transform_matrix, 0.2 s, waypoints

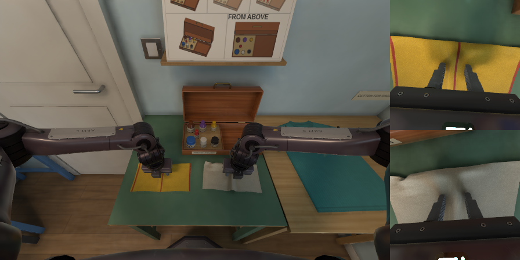R 423 -168 815, 14 -1 -99, -8 -100 0, 37. L 428 148 815, 15 0 -99, 0 -100 0, 37. Base. Head 0 48. Camera 133 0 1434, 67 0 -74, 0 -100 0
right matrix: 0.987 -0.084 0.140 0.423 -0.083 -0.996 -0.011 -0.168 0.140 -0.001 -0.990 0.815; gripper: 0.037
left matrix: 0.989 -0.001 0.149 0.428 -0.001 -1.000 0.000 0.148 0.149 0.000 -0.989 0.815; gripper: 0.037
base: 0.000 0.000 0.000
head: 0.000 0.838

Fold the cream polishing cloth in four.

right matrix: 0.987 -0.084 0.140 0.425 -0.083 -0.996 -0.012 -0.168 0.140 0.000 -0.990 0.812; gripper: 0.027
left matrix: 0.990 -0.002 0.139 0.425 -0.002 -1.000 0.001 0.149 0.139 -0.001 -0.990 0.811; gripper: 0.027
